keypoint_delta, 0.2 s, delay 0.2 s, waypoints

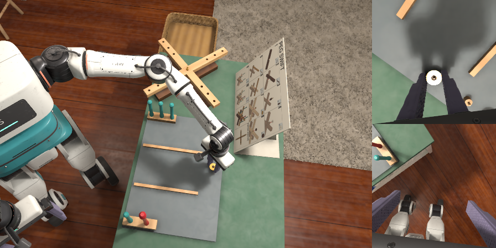R -371 844 124, 0 100 0, -78 0 -63, 128. L 137 1139 422, 0 100 0, -62 0 78, 29. Base. Camera 1172, 2 88 47, 100 -2 0

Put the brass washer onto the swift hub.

R501500500 L498479505519500477483500522 B499500500
